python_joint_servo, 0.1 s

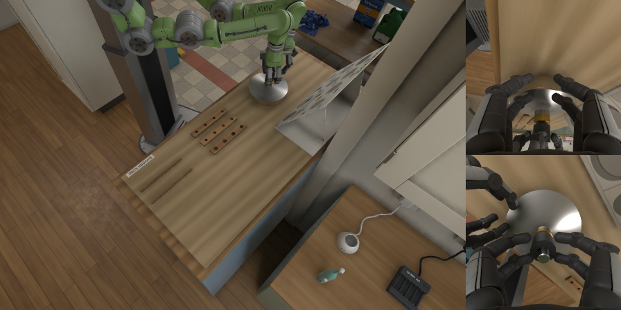R joints -26 9 75 18 135 127 -139, 535 24 975, 0 0 -100, 50 -86 0, 32, tips 19 -24 130, 18 24 130, -18 24 131, -18 -24 131. L joints 4 6 36 69 151 143 -50, 536 119 930, -1 -43 -90, 100 0 0, 30, tips 18 23 146, 18 -23 147, -18 -23 147, -18 23 146. Torso joints 765. Base. Camera 726 -829 1835, -18 46 -87, 92 40 2
right.servo_j([-0.456, 0.162, 1.300, 0.308, 2.352, 2.214, -2.429])
right.gripper.move(0.032)
right.move_thumb(0.019, -0.024, 0.130)
right.move_index(0.018, 0.024, 0.130)
right.move_middle(-0.018, 0.024, 0.131)
right.move_ring(-0.018, -0.024, 0.131)
left.servo_j([0.066, 0.110, 0.627, 1.196, 2.638, 2.499, -0.880])
left.gripper.move(0.030)
left.move_thumb(0.018, 0.023, 0.146)
left.move_index(0.018, -0.023, 0.147)
left.move_middle(-0.018, -0.023, 0.147)
left.move_ring(-0.018, 0.023, 0.146)
torso.move(0.765)
base.move(0.000, 0.000, 0.000)

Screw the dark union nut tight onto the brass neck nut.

right.servo_j([-0.456, 0.166, 1.295, 0.307, 2.354, 2.210, -2.455])
right.move_middle(-0.018, 0.024, 0.130)
left.servo_j([0.062, 0.109, 0.620, 1.197, 2.643, 2.481, -0.870])
left.gripper.move(0.031)
left.move_middle(-0.018, -0.023, 0.148)
